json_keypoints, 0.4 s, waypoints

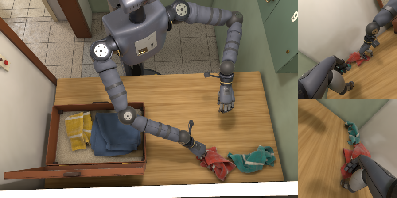R 682 -9 19, 6 -3 -100, 80 60 3, 30, tips 16 23 125, 21 68 126, 4 69 125, -12 69 121, -27 71 109. L 565 190 202, 23 -13 -96, -83 49 -26, 34, tips 15 -22 124, 21 -72 125, 4 -71 125, -13 -72 122, -27 -74 109. Base. Camera 715 -332 1402, -31 17 -94, 53 85 -2
{"right": {"points": [675.6, -5.8, 138.9, 662.4, -24.5, 18.5, 702.3, 5.5, 19.9], "thumb": [15.9, 23.2, 124.8], "index": [21.2, 67.7, 125.6], "middle": [3.9, 68.6, 124.7], "ring": [-12.4, 69.2, 121.1], "little": [-27.4, 70.6, 109.5]}, "left": {"points": [537.4, 205.8, 317.9, 542.0, 203.1, 195.0, 587.1, 176.4, 209.3], "thumb": [14.8, -22.0, 124.1], "index": [20.8, -71.7, 125.4], "middle": [3.7, -71.1, 125.3], "ring": [-12.6, -71.7, 122.0], "little": [-27.4, -73.5, 108.9]}, "base": [0.0, 0.0, 0.000]}

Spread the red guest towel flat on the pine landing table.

{"right": {"points": [684.6, -1.6, 137.1, 662.7, -22.7, 18.6, 701.8, 4.9, 16.1], "thumb": [15.6, 24.8, 124.8], "index": [21.2, 68.7, 125.5], "middle": [3.9, 68.6, 125.8], "ring": [-12.4, 69.2, 122.1], "little": [-27.3, 70.8, 109.5]}, "left": {"points": [537.7, 205.8, 317.5, 542.1, 203.1, 194.6, 587.4, 176.3, 208.9], "thumb": [14.9, -21.8, 124.1], "middle": [3.8, -70.9, 125.3], "ring": [-12.6, -71.8, 121.9]}}
